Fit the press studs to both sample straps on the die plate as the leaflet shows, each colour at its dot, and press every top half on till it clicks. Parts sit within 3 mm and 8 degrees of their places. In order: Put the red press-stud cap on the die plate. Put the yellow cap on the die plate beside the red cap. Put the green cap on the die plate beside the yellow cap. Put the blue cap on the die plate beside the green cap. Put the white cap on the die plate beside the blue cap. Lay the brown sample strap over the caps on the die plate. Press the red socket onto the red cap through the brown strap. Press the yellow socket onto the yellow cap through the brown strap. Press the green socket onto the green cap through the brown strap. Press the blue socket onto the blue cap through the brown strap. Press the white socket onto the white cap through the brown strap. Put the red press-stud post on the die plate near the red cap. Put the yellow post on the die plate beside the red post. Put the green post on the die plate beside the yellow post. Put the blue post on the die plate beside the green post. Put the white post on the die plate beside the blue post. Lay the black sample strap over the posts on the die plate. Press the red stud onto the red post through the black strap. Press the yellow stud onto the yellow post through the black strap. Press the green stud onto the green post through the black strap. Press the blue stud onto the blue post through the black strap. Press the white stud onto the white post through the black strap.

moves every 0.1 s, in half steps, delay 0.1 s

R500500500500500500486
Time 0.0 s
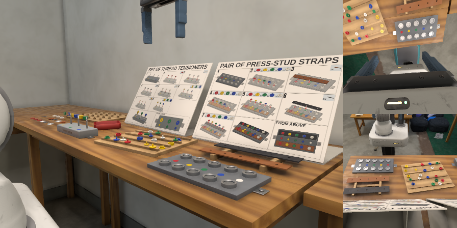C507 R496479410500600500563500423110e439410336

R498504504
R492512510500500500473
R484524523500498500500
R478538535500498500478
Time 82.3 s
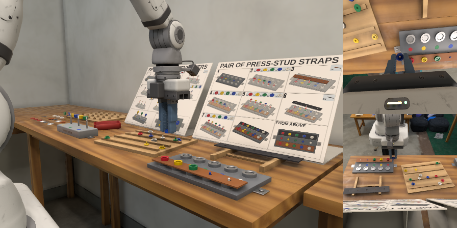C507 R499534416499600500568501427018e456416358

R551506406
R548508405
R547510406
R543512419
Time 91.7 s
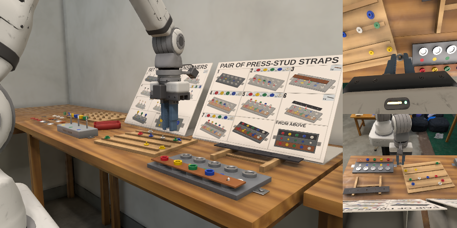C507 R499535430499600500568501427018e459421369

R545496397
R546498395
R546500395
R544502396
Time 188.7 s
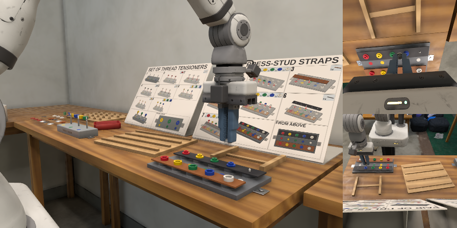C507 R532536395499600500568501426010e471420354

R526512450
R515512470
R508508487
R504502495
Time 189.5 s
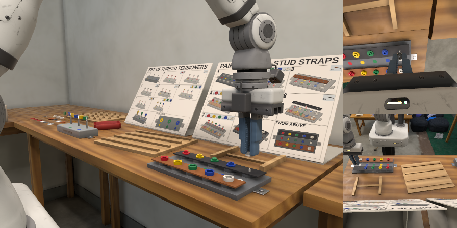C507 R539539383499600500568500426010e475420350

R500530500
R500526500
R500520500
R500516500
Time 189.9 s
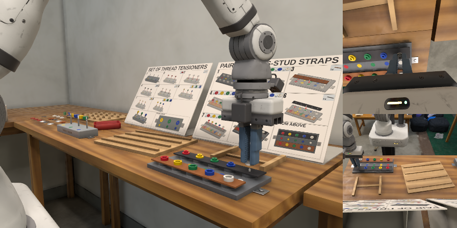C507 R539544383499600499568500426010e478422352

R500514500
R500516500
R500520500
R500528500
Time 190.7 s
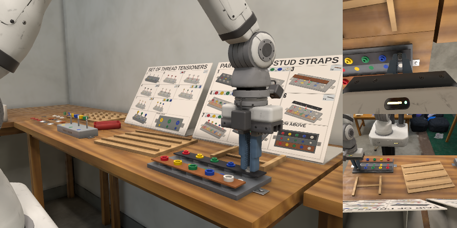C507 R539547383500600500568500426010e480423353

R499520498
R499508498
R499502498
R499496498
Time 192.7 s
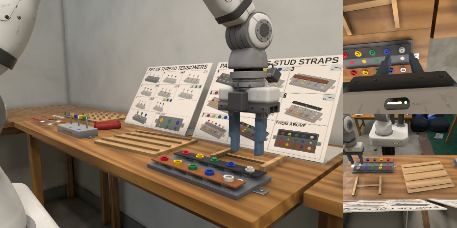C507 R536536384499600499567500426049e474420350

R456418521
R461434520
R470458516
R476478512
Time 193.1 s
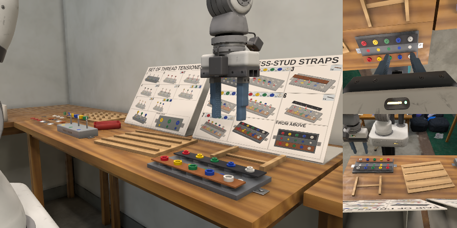C507 R528520389500600499568500426050e461414346

R489492505
R497498502
R500500500
hold
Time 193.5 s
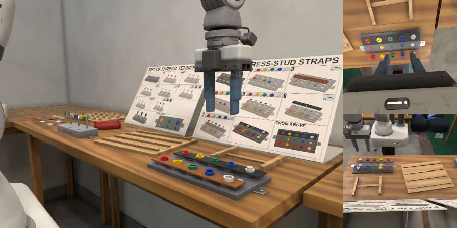C507 R526518390499600499568500426050e458414345

hold
hold
hold
hold
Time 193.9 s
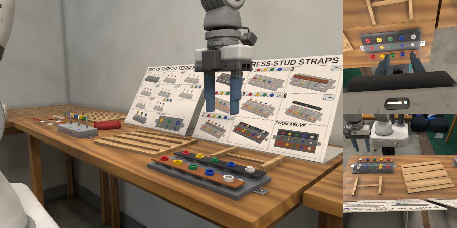C507 R526518390499600499568500426050e458414345

hold
hold
hold
hold
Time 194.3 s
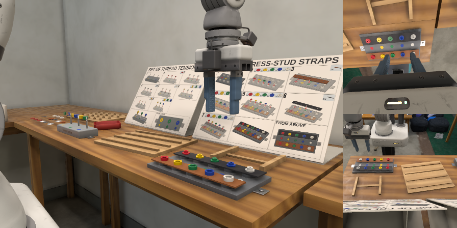C507 R526518390499600499568500426050e458414345

done
